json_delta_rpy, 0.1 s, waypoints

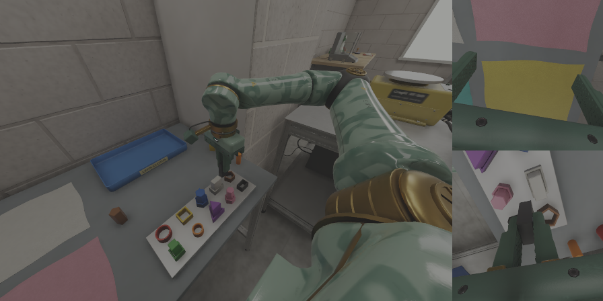R 417 -281 136, 0 0 -100, 100 -5 0, 14. L 451 296 180, -1 0 -100, -99 12 1, 110. Base. Camera 182 -60 460, 55 -54 -63, -70 -71 0

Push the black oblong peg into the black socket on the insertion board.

{"right": {"position": {"x": -24.0, "y": -36.3, "z": -2.5}, "rotation": {"roll": 0.0, "pitch": 0.0, "yaw": 4.5}, "grip": 0.00}, "left": {"position": {"x": -0.6, "y": -0.2, "z": -0.2}, "rotation": {"roll": 0.1, "pitch": 0.0, "yaw": 0.0}}, "base": {"forward": 0.1, "left": 0.3, "turn_left": 0.0}}
